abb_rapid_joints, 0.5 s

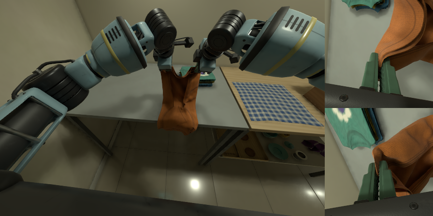R joints 129 26 -88 84 70 -73 -31, 684 -104 999, 57 10 -82, -82 -1 -57, 4. L joints 117 12 -68 77 54 -86 -33, 683 27 1000, 57 -11 -82, -82 -1 -57, 5. Torso joints 355. Base. Head 6 49. Camera 210 8 1253, 66 7 -75, 10 -99 0
T_ROB_R: MoveAbsJ [129.2,25.9,-88.2,84.2,70.1,-73.2,-30.8], vmax, fine, tool0;
T_ROB_R: g_MoveTo 4.0;
T_ROB_L: MoveAbsJ [116.7,12.1,-68.4,77.0,54.1,-86.2,-32.6], vmax, fine, tool0;
T_ROB_L: g_MoveTo 4.9;
Set_torso [355.1];
Set_base [0.0,0.0,0.0];
Set_head [5.8,48.8];

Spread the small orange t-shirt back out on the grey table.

T_ROB_R: MoveAbsJ [129.6,31.8,-88.3,93.5,70.0,-74.6,-27.6], vmax, fine, tool0;
T_ROB_R: g_MoveTo 2.8;
T_ROB_L: MoveAbsJ [116.8,11.5,-69.6,82.5,54.1,-89.0,-26.9], vmax, fine, tool0;
T_ROB_L: g_MoveTo 0.0;
Set_torso [356.5];
Set_base [27.6,19.0,-0.1];
